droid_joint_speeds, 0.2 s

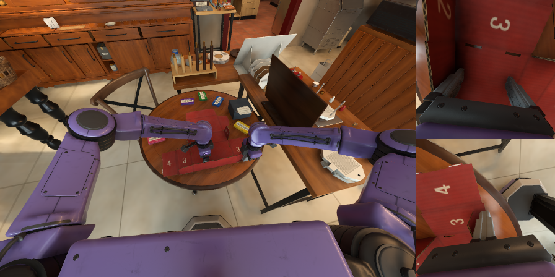R joints 95 56 60 114 -75 -75 -21, 429 -218 24, -1 5 -100, -99 -17 1, 0. L joints 96 9 59 88 -62 -71 14, 464 -6 15, 0 0 -100, 99 16 0, 93. Torso joints 722. Base. Head -4 55. Camera 119 -5 662, 57 -4 -82, -7 -100 0

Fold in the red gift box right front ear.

[-0.03, -0.39, 0.07, -0.34, 0.16, 0.01, 0.02, 1.00, 0.00, 0.00, 0.00, 0.00, 0.00, 0.00, -0.01, 0.01, -0.001, 0.000, 0.000, 0.00, 0.00, 0.00]
